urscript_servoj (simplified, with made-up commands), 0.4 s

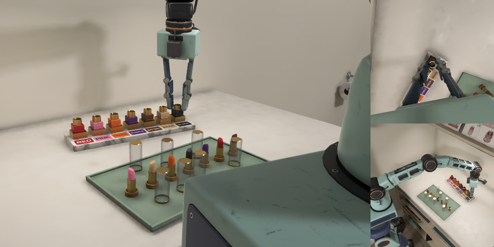R joints 4 70 -17 44 15 63 24, 723 -130 67, 7 -5 -100, -63 -78 0, 27. Torso joints 404. Camera -92 263 328, 84 -43 -34, -44 -90 4
servoj([0.0611, 1.2255, -0.2967, 0.7696, 0.2679, 1.0978, 0.4148])
rq_move(205)
set_torso([0.404])

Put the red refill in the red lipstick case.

servoj([0.0603, 1.1572, -0.2846, 0.8372, 0.2549, 1.1040, 0.3472])
